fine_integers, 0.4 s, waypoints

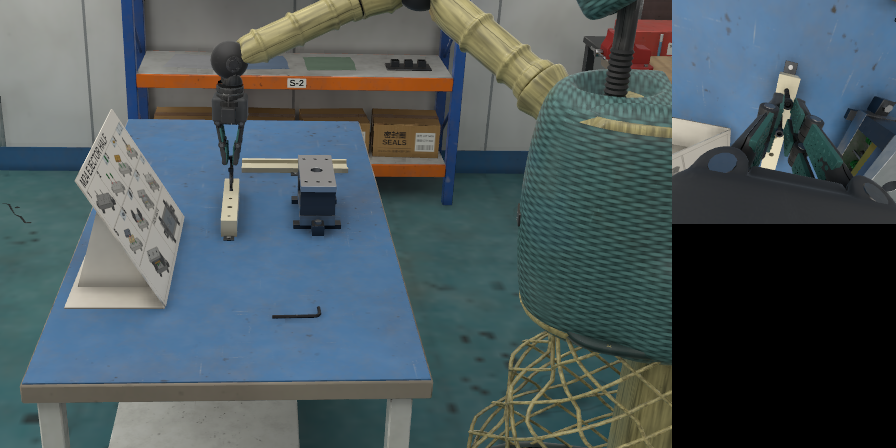R 873 -277 117, 0 0 -100, -99 -16 0, 12. Base. Camera 320 1801 922, 13 -90 -42, -99 -16 3
87340,-27731,11749,-23872,20387,30,1190,0,0,0

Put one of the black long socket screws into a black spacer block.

84796,-28168,17707,-25776,17890,28,7,1,5,-9
